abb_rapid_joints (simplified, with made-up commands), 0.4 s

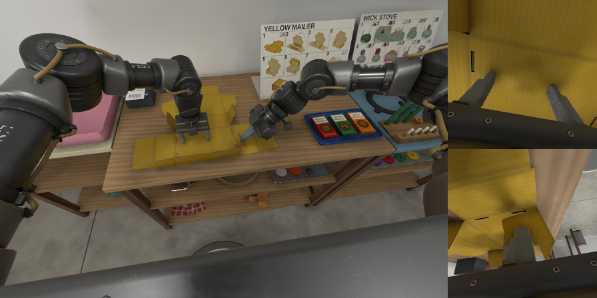R joints 91 42 -108 107 -40 10 63, 510 -138 66, 2 59 -81, -100 -4 -6, 0. L joints 94 -1 -117 72 -65 12 -15, 569 39 15, 1 0 -100, 0 -100 0, 85. Torso joints 688. Base. Head -8 55. Camera 120 -10 573, 57 -8 -82, -14 -99 0
T_ROB_R: MoveAbsJ [91.2,41.5,-108.4,106.6,-39.7,10.2,62.7], v10, fine, tool0;
T_ROB_R: g_MoveTo 0.0;
T_ROB_L: MoveAbsJ [94.3,-1.3,-117.4,71.8,-64.8,12.0,-15.0], v10, fine, tool0;
T_ROB_L: g_MoveTo 84.7;
Set_torso [688.0];
Set_base [0.0,0.0,0.0];
Set_head [-8.1,55.0];

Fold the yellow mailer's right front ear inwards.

T_ROB_R: MoveAbsJ [89.6,34.4,-106.5,107.2,-41.1,6.9,70.5], v150, fine, tool0;
T_ROB_L: MoveAbsJ [93.5,-1.5,-117.8,71.2,-64.3,11.9,-15.3], v20, fine, tool0;
T_ROB_L: g_MoveTo 85.0;
